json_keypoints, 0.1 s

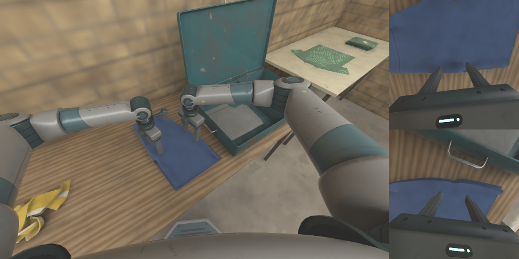R 590 -29 75, -1 0 -100, -78 -62 0, 73. L 535 154 75, 0 0 -100, -78 -62 0, 74. Base. Head -5 52. Camera 131 -6 711, 61 -5 -79, -9 -100 0
{"right": {"points": [590.9, -29.4, 194.6, 626.6, -0.4, 74.5, 554.0, -58.3, 74.8]}, "left": {"points": [535.4, 153.9, 195.1, 498.4, 124.6, 75.3, 571.8, 182.7, 75.0]}, "base": [0.0, 0.0, 0.000], "head": [-0.089, 0.908]}

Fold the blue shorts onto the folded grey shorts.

{"right": {"points": [601.1, -20.9, 180.2, 640.6, 3.7, 60.3, 562.1, -46.0, 60.1]}, "left": {"points": [518.2, 150.6, 180.6, 478.2, 125.4, 60.7, 557.4, 175.3, 60.4]}, "base": [0.1, -0.1, 0.000]}
